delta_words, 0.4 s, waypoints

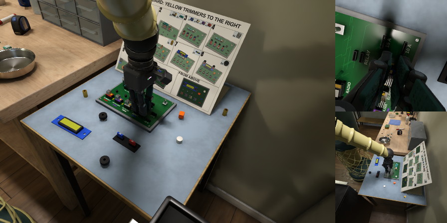R -42 446 475, 1 100 0, -55 1 -84, 11. Base. Camera 494, 6 70 72, 100 -9 0

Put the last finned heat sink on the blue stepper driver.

R left 1 up 1 open 15 B500500500
